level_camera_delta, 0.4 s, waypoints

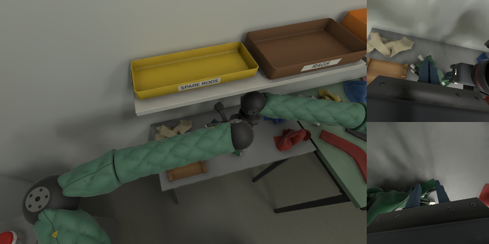R 239 707 384, 0 100 0, 98 0 21, 35. L 116 604 360, -14 76 63, 98 0 21, 2. Base. Camera 748, -2 85 52, 100 3 0

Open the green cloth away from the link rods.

R500527498500500500500 L500500500500500500498 B500500500
